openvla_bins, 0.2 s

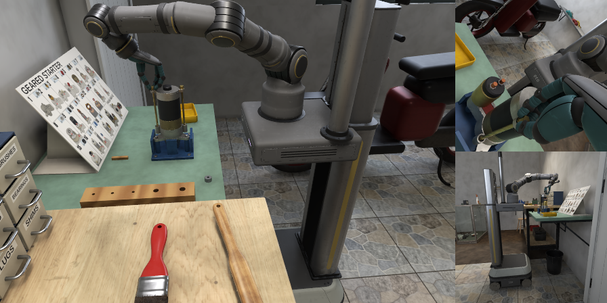R -221 -192 941, 1 85 52, 92 -20 32, 3, tips 13 31 104, 20 46 105, 5 48 105. Base. Camera 1379, 0 -85 -53

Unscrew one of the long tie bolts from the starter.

127 128 128 128 107 117 0 128 129 127 128 127 127 128 127 128 128 128 128
